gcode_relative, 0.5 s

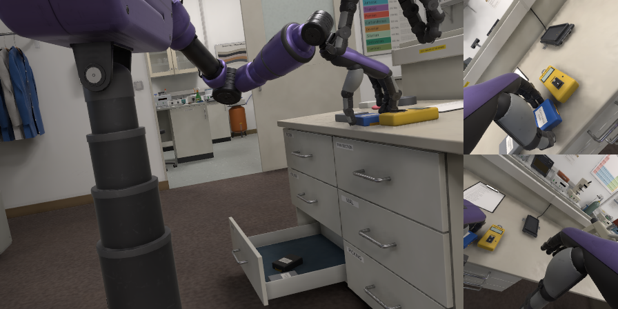R 652 118 858, 0 0 -100, 100 0 0, 168, tips 26 -18 216, 37 182 218, 7 183 219, -22 184 213, -49 181 180. L 703 454 648, -1 17 -98, -100 -10 -1, 94, tips 27 -22 218, 36 -142 219, 7 -142 219, -22 -142 213, -48 -146 191. Camera 330 -869 780, -7 99 -15, 99 5 -14

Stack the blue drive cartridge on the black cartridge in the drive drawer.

T2 G91 G1 X-0.2 Y-0.3 Z0.0 A0.0 B0.0 C0.0 S78.8
T2 M100 (thumb) 0.1 -5.2 0.0
T2 M100 (index) -0.1 4.1 0.1
T2 M100 (middle) 0.1 7.6 0.1
T2 M100 (ring) 0.1 7.6 0.0
T2 M100 (little) 0.0 7.1 0.0
